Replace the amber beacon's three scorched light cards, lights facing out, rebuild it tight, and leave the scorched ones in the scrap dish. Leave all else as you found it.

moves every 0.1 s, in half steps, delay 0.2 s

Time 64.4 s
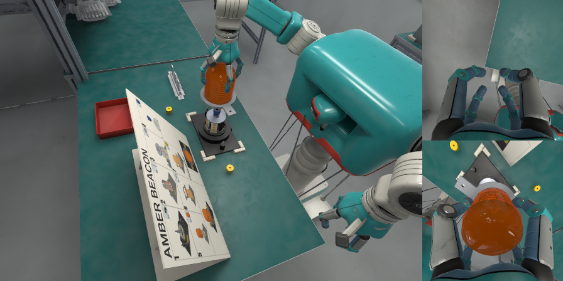C554 R519607392500600500460500592087t500448624i550500623m500549623r451500623e526573461 L582618283500600500402500519036t500525623i525500623m500475623r475500623e641583246

R504496602500470500500i481501498r519501498
R502498602500470500500i482501498r519501498
R502502600500470500500i482501498r519501498
R501506596502472498500i482501498r519501498
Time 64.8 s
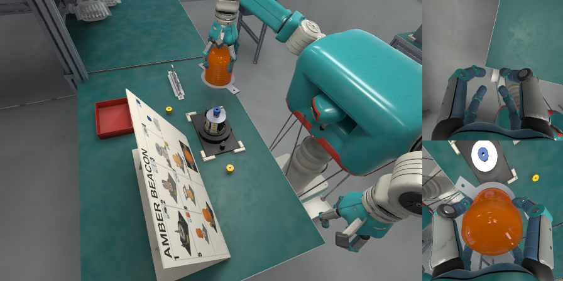C554 R519607413500600499440500580087t500448624i550500623m500549623r451500623e533574481 L582618283500600500402500519036t500525623i525500623m500475623r475500623e641583246

R503522582502474498500i482501498r519501498
R502542566500474500500i482501498r519501498
R502564544500478500500i482501498r519501498
R501580524500480500500i482501498r519501498
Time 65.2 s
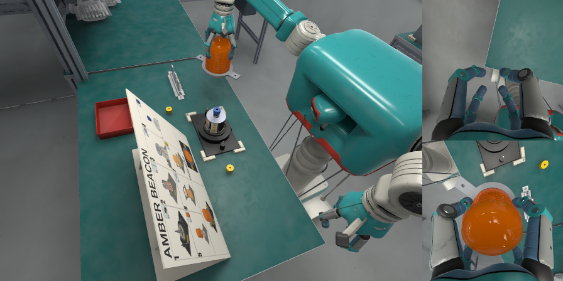C554 R520612431500600500425500567087t500448624i550500623m500549623r451500623e544578497 L582618283500600500402500519036t500525623i525500623m500475623r475500623e641583246

R500590508500484500500i482501498r519501498
R500592502500486500500i482501498r519501498
R500582502500490500500i482501498r519501498
R502564500500494500500i482501498r519501498e498508502
